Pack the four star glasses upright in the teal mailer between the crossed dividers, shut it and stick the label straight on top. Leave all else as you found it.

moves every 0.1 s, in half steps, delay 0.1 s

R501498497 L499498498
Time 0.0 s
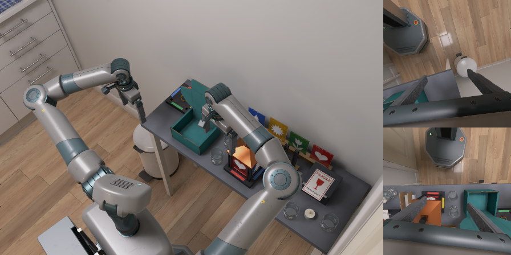C555 R502802442500600500435500576128e545747369 L410824498500600500435500576128e329771477

R500496496 L499494498
R498488496e497492504 L498488496e501490502
R498478496e497482504 L500478496e501480502
R499466498e497468504 L500466496e501468502
R501456497e499460503 L501456497e501456502
R501444497e497452504 L499444498e502446499
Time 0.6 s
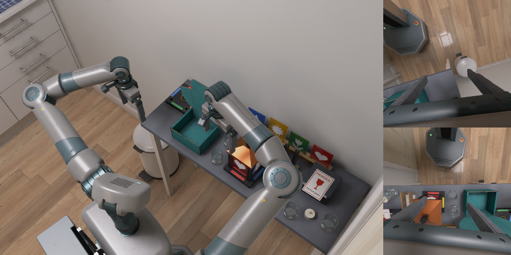C555 R502798442500600500435500576128e545742369 L410820498500600500435500576128e329766477

R500434496e496446502 L499434498e502436499
R500434496e495446503 L498434496e502436499
R498440496e497448504 L498438496e502440499
R499446498e497450504 L500446496e501446502
R499448498e497450504 L501446497e501448502
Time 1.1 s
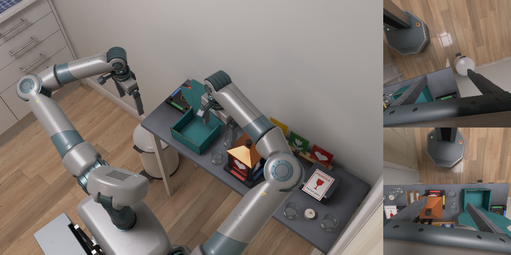C555 R502785441500600500435500576128e545731369 L410808498500600500435500576128e329754477

R501450497e499452503 L501448497e501450502
R501450497e499452503 L498450496e501452502
R501448497e499452503 L498448496e501450502
R500448496e499452503 L498448496e501450502
R498444496e497450504 L499444498e503446501
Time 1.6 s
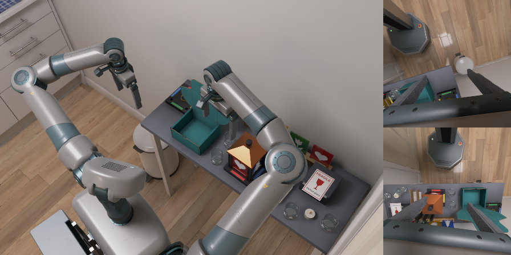C555 R502775442500600500435500576128e545720369 L410797498500600500435500576128e329743477

R498446496e497452504 L501446497e503446501
R499448498e497452504 L500448496e503448501
R501452497e500454504 L500450496e501452502
R501446497e499450503 L498446496e501448502
R500444496e499448503 L499444498e501444502
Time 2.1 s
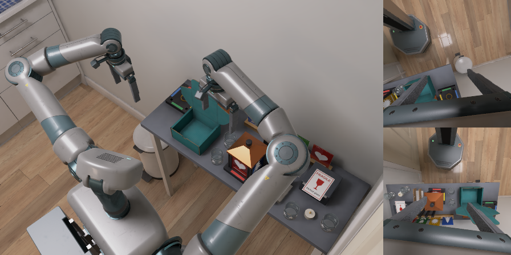C555 R502764442500600500435500576128e545709369 L410786498500600500435500576128e329732477

R500444496e499448503 L498444496e501444502
R500444496e499448503 L500444496e501444502
R500444496e497448504 L500444496e501446502
R498446496e497450504 L499446498e503446501
R498448496e497452504 L498446496e503448501
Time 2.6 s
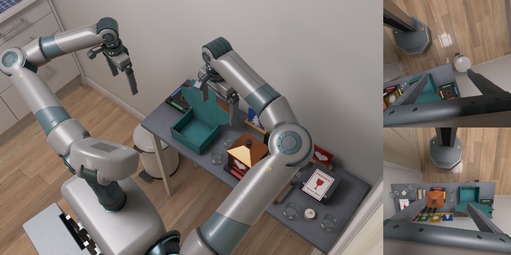C555 R502752442500600500435500576128e545697369 L410774498500600500435500576128e329720477

R499448498e497452504 L498446496e501448502
R501450497e500452504 L500448496e501450502
R501454497e502454504 L500456496e502456504
R500466496e502464504 L500466496e502466504
R500478496e500478504 L499478498e501478502
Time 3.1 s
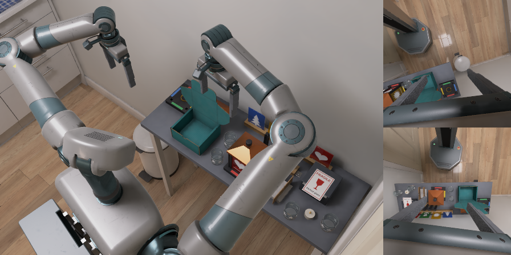C555 R502742442500600500435500576128e545687369 L410764498500600500435500576128e329711477

hold
hold
hold
hold
B500502501
B499508503
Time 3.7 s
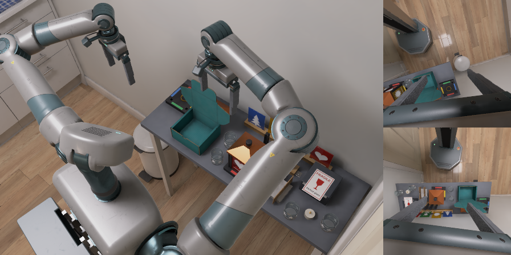C555 R502740442500600500435500576128e545685369 L410762499500600500435500576128e329709477

L498496496 B498519508
B496530512
B495541517
B494549520
B493555522
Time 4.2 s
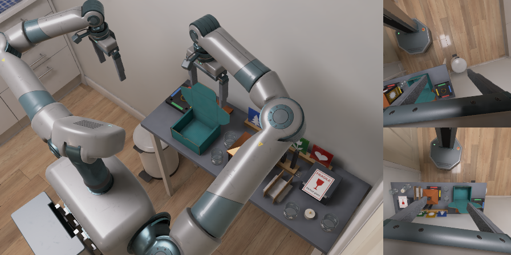C555 R488740454499600500432500573128e531685387 L394762507500600500432500573128e310710484

B492557523
B492557524
B492556524
B493552522
B494546519
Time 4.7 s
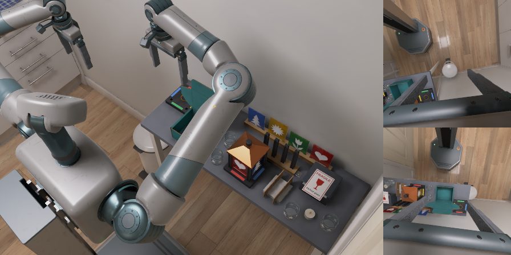C555 R455740479500600500426500567128e504685414 L356762524500600500426500567128e276709493

B496537515
B497527511
B498516507
hold
hold
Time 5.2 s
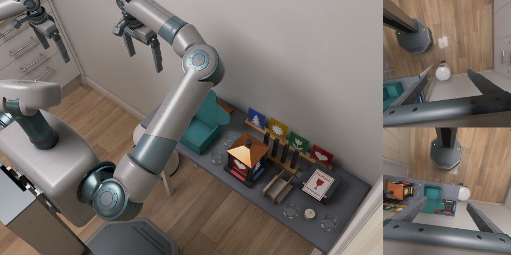C555 R437740490500600500423500564128e493685425 L337762531500600499423500564128e261708496

hold
hold
hold
hold
hold
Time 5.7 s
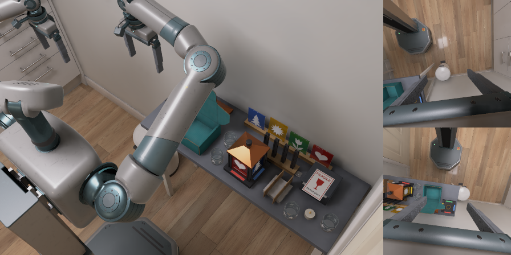C555 R438740490500600500423500564128e492685426 L338762531500600500423500564128e261709496

hold
hold
hold
hold
hold
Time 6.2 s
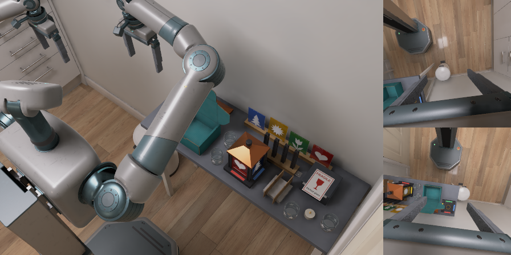C555 R438740490500600500423500564128e492685425 L338762530500600500423500564128e261709496

R528512481502500499460 L523508492504508486460
R559528462501500497460 L550518487507514476460e490564507
R586540445503502496460 L572526482509520466460e488554499
R593544441503502496460 L576524482509522466460e485512485
R598546437503502496460 L576524482511522465460e480492475
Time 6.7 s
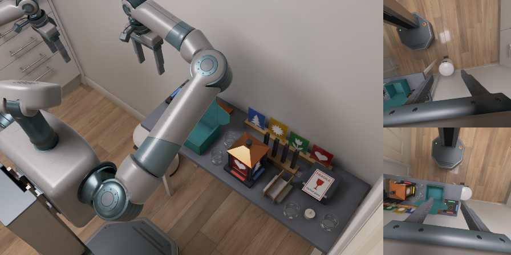C555 R447745484501600501423501564072e503689417 L345766529514599503429508570067e259717495

R601548435503500496468 L578524481512522462472
R603552434503500496500 L580526480512522459500
R606552435503500496500 L581526482511524458500
R608554434503502496500e570538411 L583524481511524458500
R609552433502502495500 L584524478511524458500
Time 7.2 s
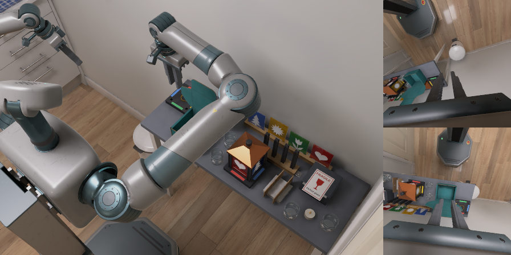C555 R469756471504600503424501565025e520697400 L362772526541591506446520582024e255714490

R607552432503502494500 L591528470511524460500
R607554432 L601534460511524460500
R606556435503500496500 L614538451511524460500
R608560438503500496500 L623542446512522459500
R606562439503500496500 L626542442512522459500
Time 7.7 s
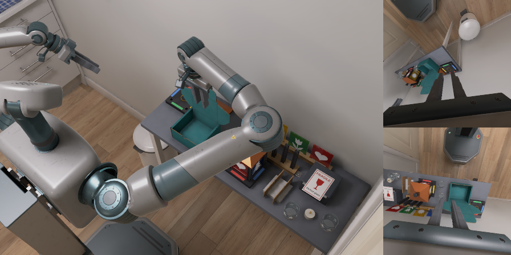C555 R492768457507600506424502565025e532707379 L384779519567574502468526591024e258723495

R605562437502502495500e532544406 L625542441512524459500
R605560437502502495500e525542407 L622540440510524459500
R605560437e521540407 L620540441510524459500
R603560438503500496500 L617538435510524459500
R605562437503500496500 L616536429512524459500
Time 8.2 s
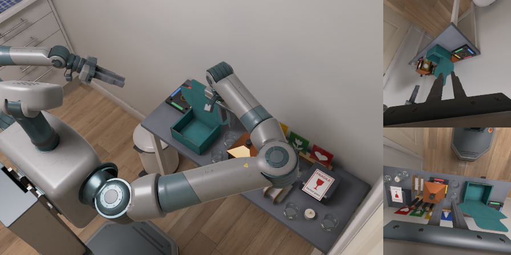C555 R514782444510599507425503566025e538716358 L410788507586551494493524597024e269748506

R605562437504500495500 L613534422512522459500
R605562437 L608530418512522459500
R603566443503502494500 L605530417511522460500
R599572447e498534437 L605528417511524460500
R582572459503502494500 L592526426509520466500
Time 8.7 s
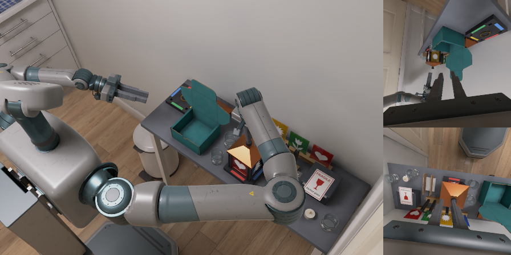C555 R537796432512599509425503566025e539726340 L434796490595525481516515598024e287777509

R562560472 L573520441508516473500
R546550480 L553516456507512478500
R537544485503500496500 L544512463506510481500
R543554484503502496500 L544514463506510481500
R558570481503502494500 L547516457506512481500
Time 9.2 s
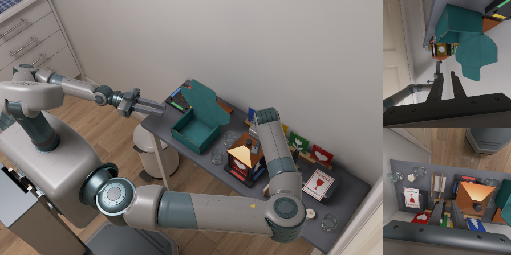C555 R550809426515598511425504567025e538731334 L449800479596507471528505596024e305777518

R572586473503502494500 L542514460505512484500
R579594469503500494500e497536486 L527506474
R575590471504500495500e498528492
R562572476504500495500 L500498496
R542550485
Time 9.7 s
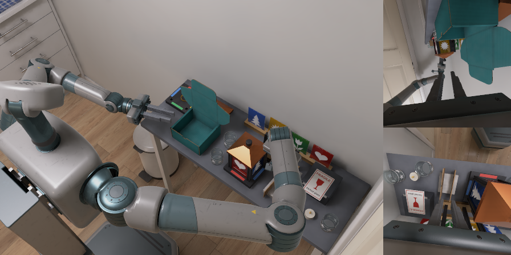C555 R565827421518598513426505567025e538738332 L456802473594500466534500594024e315778521

R520524491503502496500
R507510496
R500500500501500497500
hold
R497496499
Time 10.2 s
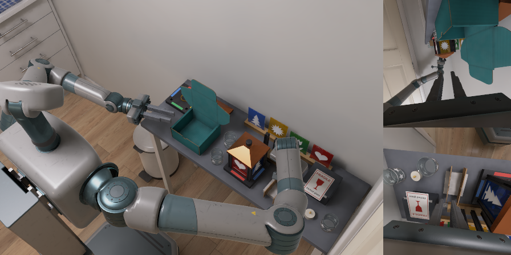C555 R569832419519597514427505568025e538739331 L456802473594500466534500594024e315778521

hold
hold
R497494499 L496496497
hold
R496494500
L496498497
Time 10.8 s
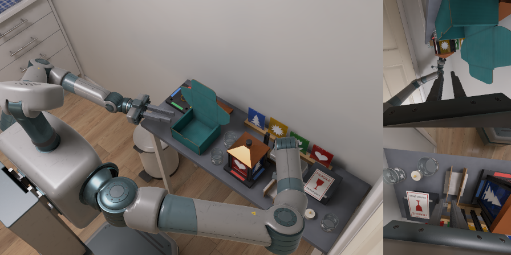C555 R569832419520597514426505567025e538739331 L456802473594500466534500594024e314778521

hold
hold
R499516498500500500494
R502534499
R502550499
R502554499
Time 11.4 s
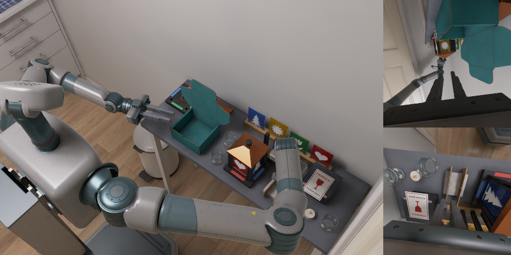C555 R569835419520597514426505567019e538741333 L455802473594500466534500594024e314778521

R502548499
R501538497
R499522498
hold
hold
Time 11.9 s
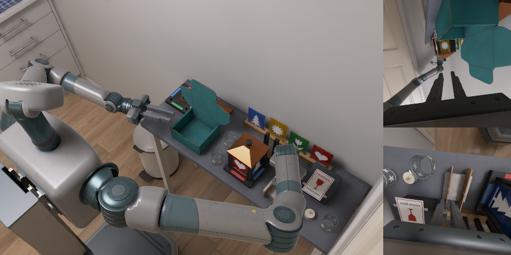C555 R570844419520597514426505567019e538744334 L455802473594500466534500594024e314778521

hold
R498496501500500500482
hold
hold
hold
